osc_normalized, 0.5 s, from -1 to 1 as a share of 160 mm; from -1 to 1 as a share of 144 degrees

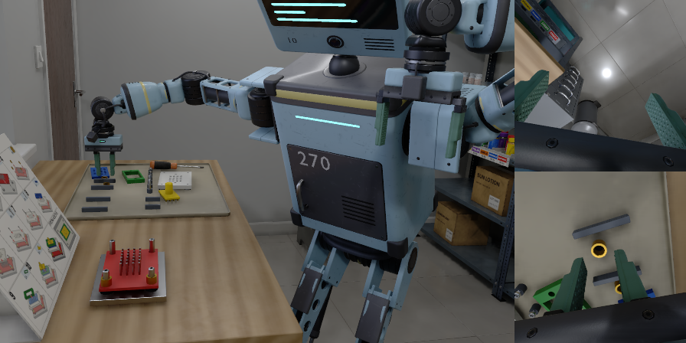R 240 -759 56, -1 0 -100, 72 -69 -1, 33. L 331 277 338, 0 0 -100, 0 100 0, 110. Base. Camera 1110 562 491, -76 -60 -26, -63 77 5

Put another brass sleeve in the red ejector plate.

[-0.008, 0.004, -0.204, 0.000, 0.000, 0.002, 0.41, 0.000, 0.000, 0.000, 0.000, 0.000, 0.000, -1.00, 0.000, 0.000, 0.000]
